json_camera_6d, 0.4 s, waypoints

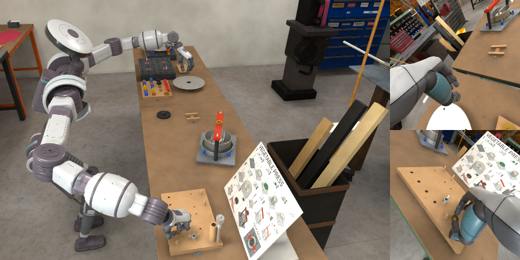R -71 434 1326, -3 84 54, 81 -30 51, 9, tips 24 36 134, 27 76 136, 9 55 82. L -71 -459 2395, -2 84 55, -89 -26 36, 16, tips 21 -40 153, 30 -76 155, 6 -76 155. Base. Camera 1107, 3 -84 -54
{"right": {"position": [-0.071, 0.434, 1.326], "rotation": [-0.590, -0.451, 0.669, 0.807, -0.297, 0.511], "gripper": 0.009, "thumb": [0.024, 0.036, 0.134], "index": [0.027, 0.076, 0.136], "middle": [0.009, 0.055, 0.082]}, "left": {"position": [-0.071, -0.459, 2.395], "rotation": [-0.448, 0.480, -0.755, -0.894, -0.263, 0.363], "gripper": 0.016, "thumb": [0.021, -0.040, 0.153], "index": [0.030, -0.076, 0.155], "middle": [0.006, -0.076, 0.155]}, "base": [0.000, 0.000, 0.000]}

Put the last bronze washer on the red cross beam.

{"right": {"position": [-0.043, 0.365, 1.367], "rotation": [-0.533, -0.471, 0.703, 0.845, -0.265, 0.464], "gripper": 0.000, "thumb": [0.025, 0.048, 0.129], "index": [0.028, 0.065, 0.130], "middle": [0.009, 0.055, 0.081]}, "left": {"position": [-0.071, -0.459, 2.395], "rotation": [-0.448, 0.479, -0.755, -0.894, -0.263, 0.363], "gripper": 0.016, "thumb": [0.021, -0.040, 0.153], "index": [0.030, -0.076, 0.155], "middle": [0.006, -0.077, 0.154]}, "base": [0.000, 0.000, 0.000]}
